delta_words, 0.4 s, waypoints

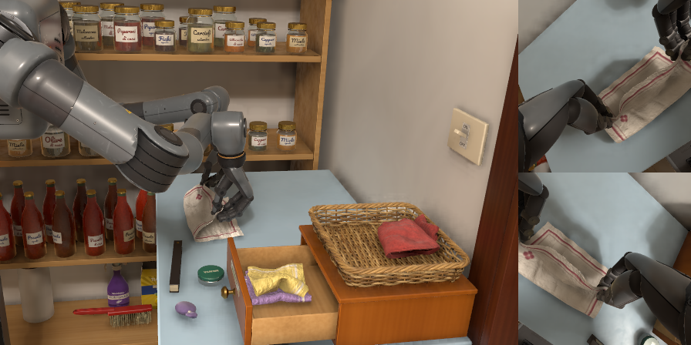R -72 566 1200, -53 85 -6, 82 53 24, 0, tips 17 38 124, 24 52 125, 6 49 125, -13 48 121. L -116 567 1381, -52 84 -15, -84 -54 -8, 0, tips 16 -38 125, 24 -50 125, 6 -50 126, -13 -47 121. Base. Camera 630, 1 36 93, 100 -4 0

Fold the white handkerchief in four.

R right 10 down 12 tipnear 1 tipleft 3t501513496i499490496m500495498r500500500 L right 10 down 13 away 2 tipnear 1 tipleft 3t502485495i499508497m500506497r500500500 B500500500
